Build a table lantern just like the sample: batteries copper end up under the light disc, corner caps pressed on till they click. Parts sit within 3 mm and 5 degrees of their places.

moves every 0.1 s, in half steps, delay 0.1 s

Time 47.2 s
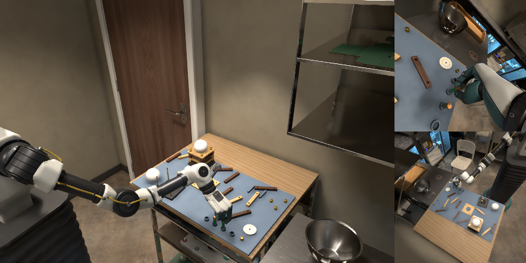C529 R515723472500600500575500434006t515535624i524556626m507557625r490541562l479539557e423679451

R463402538500480500500r500500497l500500498
R444434558500464500500
R429458576500448500500
R417478588499440502500r500501499l500501499
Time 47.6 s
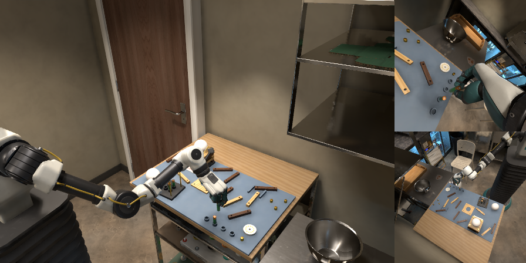C529 R509705479501600500583499444006t515535624i524556626m507557625r490540559l479539554e423679449

R412486595501438503500
R408490599502438501500
R406490603502436501500r499501499l500501499
R406492603500436500500
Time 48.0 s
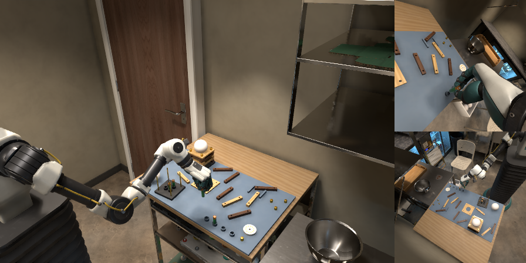C529 R493702497500600500598500481006t515535624i524556626m507557625r490541558l479540553e415687450

R407490601500438500500
R407490601500438500500
R407490601502438501500
R407492601502436501500
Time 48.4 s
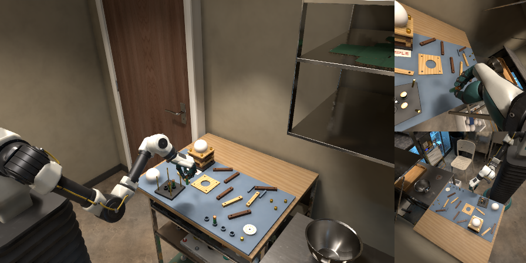C529 R475701517501600500597499523006t515535624i524556626m507557625r490542557l478541552e404693460

R411494596502436501500
R423504584500444500500
R438520567500454500500
R456546546500470500500
